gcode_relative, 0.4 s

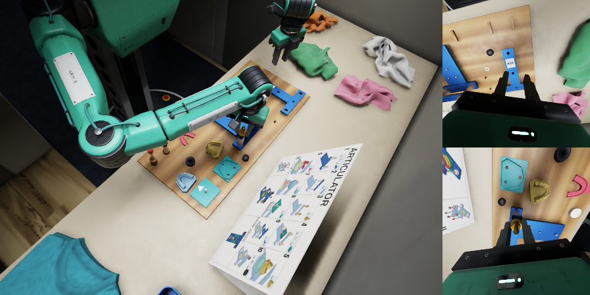R 605 -54 909, 0 0 -100, -94 -33 0, 24. L 534 254 950, 0 1 -100, 35 94 1, 33. Base. Camera 805 -487 1612, -26 42 -87, 77 63 7

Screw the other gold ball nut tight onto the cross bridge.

T1 G91 G1 X0.0 Y0.0 Z0.0 A0.1 B0.0 C-47.4 S0.0
